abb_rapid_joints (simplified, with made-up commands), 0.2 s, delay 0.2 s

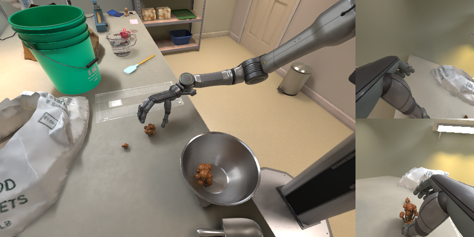R joints 13 31 71 101 -34 -47, 709 -399 72, 44 55 -71, 85 -1 52, 85, tips 18 4 148, 25 108 150, 5 106 150, -15 108 145, -33 103 130. L joints 21 25 126 32 -76 72, 654 216 343, 37 -74 -56, -90 -43 -2, 114, tips 18 13 147, 25 -124 148, 5 -124 149, -15 -125 145, -33 -123 122. Torso joints 825. Camera 756 107 652, -20 -64 -74, -96 26 4
T_ROB_R: MoveAbsJ [12.8,30.9,70.8,100.6,-33.6,-46.5], v10, fine, tool0;
T_ROB_R: g_MoveTo 84.9;
T_ROB_R: Set_thumb [18.4,4.4,148.3];
T_ROB_R: Set_index [24.9,107.9,149.6];
T_ROB_R: Set_middle [5.2,106.4,149.8];
T_ROB_R: Set_ring [-14.5,107.7,145.0];
T_ROB_R: Set_little [-32.7,102.5,130.3];
T_ROB_L: MoveAbsJ [20.5,24.8,126.2,32.4,-76.2,72.2], v10, fine, tool0;
T_ROB_L: g_MoveTo 114.2;
T_ROB_L: Set_thumb [17.9,12.6,147.0];
T_ROB_L: Set_index [25.1,-124.1,148.4];
T_ROB_L: Set_middle [4.7,-124.5,149.1];
T_ROB_L: Set_ring [-14.9,-125.3,144.7];
T_ROB_L: Set_little [-33.4,-123.0,122.4];
Set_torso [824.5];

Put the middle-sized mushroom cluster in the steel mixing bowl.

T_ROB_R: MoveAbsJ [14.8,28.3,66.4,101.6,-33.4,-51.0], v100, fine, tool0;
T_ROB_R: g_MoveTo 74.1;
T_ROB_R: Set_thumb [17.7,9.3,148.3];
T_ROB_R: Set_index [24.9,102.9,149.6];
T_ROB_R: Set_middle [4.3,98.1,149.8];
T_ROB_R: Set_ring [-14.5,101.1,145.0];
T_ROB_R: Set_little [-32.5,97.0,130.3];
